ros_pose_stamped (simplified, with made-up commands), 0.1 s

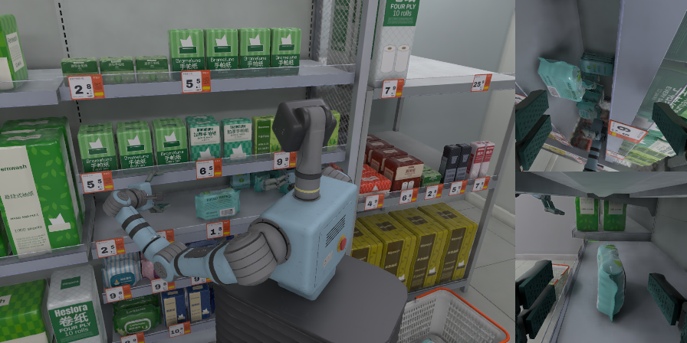R 431 -441 832, 60 79 -7, 80 -61 0, 93. L 575 -29 913, 24 -94 -26, 25 -20 95, 100. Camera -343 766 1519, 50 -76 -41, -83 -56 1
right_pose: {position: {x: 0.4307, y: -0.4414, z: 0.8321}, orientation: {x: -0.654, y: -0.326, z: -0.612, w: 0.302}}
right_gripper: {position: 0.0927}
left_pose: {position: {x: 0.5746, y: -0.0293, z: 0.9130}, orientation: {x: 0.774, y: 0.174, z: 0.017, w: 0.608}}
left_gripper: {position: 0.1000}

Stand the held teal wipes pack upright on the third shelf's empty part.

finished: true
